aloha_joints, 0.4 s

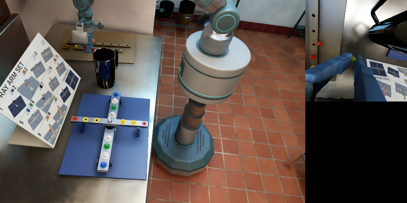R joints -6 51 82 13 48 -9, 668 106 1021, -2 16 -99, -10 98 17, 12. Torso joints 342. Base. Camera 266 1017 1777, 2 -65 -76, -98 -15 10
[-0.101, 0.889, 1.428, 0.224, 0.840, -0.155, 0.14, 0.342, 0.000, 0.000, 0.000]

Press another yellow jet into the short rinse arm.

[-0.251, 0.893, 1.359, 0.233, 0.874, 0.013, 0.10, 0.342, 0.000, 0.000, 0.000]
